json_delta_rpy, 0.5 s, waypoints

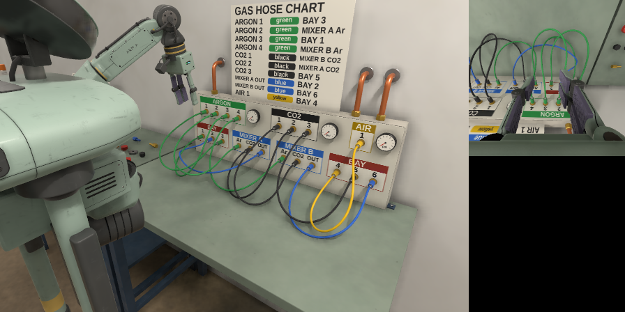R 638 162 306, 23 -1 -97, 0 100 -1, 45. Base. Camera -30 -526 519, 73 55 -41, 60 -80 -1

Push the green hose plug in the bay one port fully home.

{"arm": {"position": {"x": -6.6, "y": -17.0, "z": 4.4}, "rotation": {"roll": 0.8, "pitch": 0.1, "yaw": -0.1}}, "base": {"forward": 0.0, "left": -0.4, "turn_left": 0.0}}
